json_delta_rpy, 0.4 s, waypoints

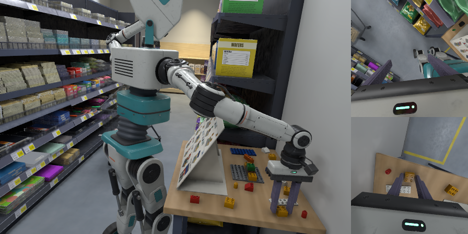R 138 -703 21, 0 0 -100, -75 66 0, 42. L 270 279 409, 0 0 -100, 0 -100 0, 128. Base. Camera -581 -958 520, 63 72 -29, 76 -65 5

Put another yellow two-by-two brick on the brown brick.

{"right": {"position": {"x": 0.1, "y": 0.0, "z": 5.5}, "rotation": {"roll": -0.1, "pitch": 0.0, "yaw": -0.1}, "grip": 0.00}, "left": {"position": {"x": -0.2, "y": -0.2, "z": -0.3}}, "base": {"forward": -0.2, "left": 0.0, "turn_left": 0.0}}
